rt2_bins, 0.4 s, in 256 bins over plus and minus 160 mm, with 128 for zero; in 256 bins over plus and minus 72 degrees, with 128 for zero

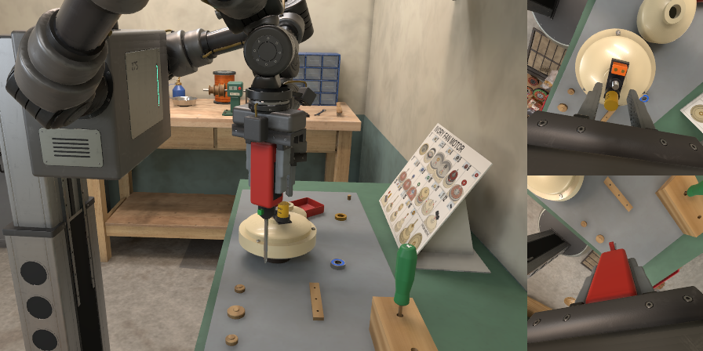R 416 -261 294, 0 0 -100, 87 -50 0, 42. L 424 1 180, 0 0 -100, 92 39 0, 40. Base. Camera 463 -957 539, -7 95 -32, 100 8 2

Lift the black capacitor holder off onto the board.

0 128 128 128 128 128 128 186 128 128 103 128 128 128 162 128 128 128
